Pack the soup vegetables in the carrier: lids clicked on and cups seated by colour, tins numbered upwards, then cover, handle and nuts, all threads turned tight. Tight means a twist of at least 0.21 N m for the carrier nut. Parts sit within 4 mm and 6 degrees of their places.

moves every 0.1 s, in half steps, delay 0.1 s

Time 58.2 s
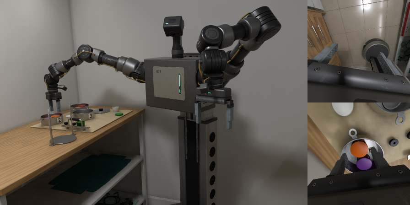C512 R333611729500600500581500442065e397518718 L548576492500600500428500569110e600493525

R530498558500534500500
R536504565500538500500
R539512568500538500500
R536526565500536500500e518512545
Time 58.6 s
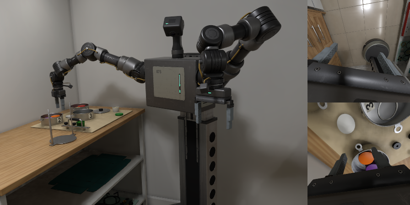C512 R339610741500600500566500425068e402516727 L548576492500600500428500569110e600493525

R535544561499534498500e513526542
R528548551501528498500
R518538537500520500500
R510520522500512500500
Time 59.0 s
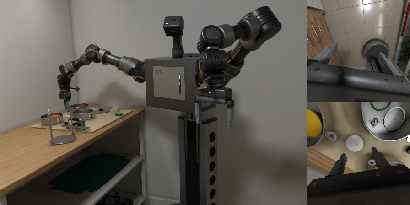C512 R346617753501600499546499411068e405521736 L548576492500600500428500569110e600493525

R506506507
hold
hold
hold
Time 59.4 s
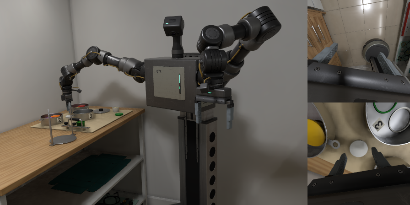C512 R347620756500600499541499409068e406523738 L548576492500600500428500569110e600493525

R498508501501504502500
R500516500502508501500
R500526500502510499500
R500532500500510500500
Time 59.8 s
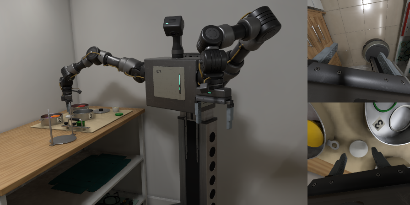C512 R347622756500600500539500408068e405524739 L548576492500600500428500569110e600493525

R500530500
R500522500
R500514500
R502508499
